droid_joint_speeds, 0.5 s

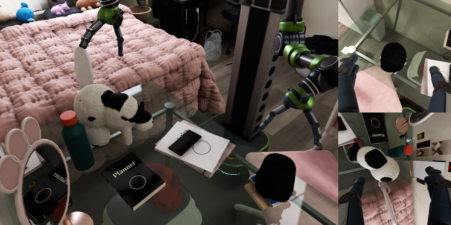R joints -12 72 26 9 -108 13, 826 -46 425, 48 10 -87, 88 -5 47, 126, tips 0 -75 146, 12 74 147, -12 74 147. L joints 50 9 97 51 -92 60, 514 547 236, 55 25 -80, 42 -91 0, 126, tips 0 84 140, 12 -83 141, -12 -83 142. Torso joints 729. Camera 1171 760 796, -49 -61 -62, -77 63 -2

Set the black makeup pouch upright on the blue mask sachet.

done
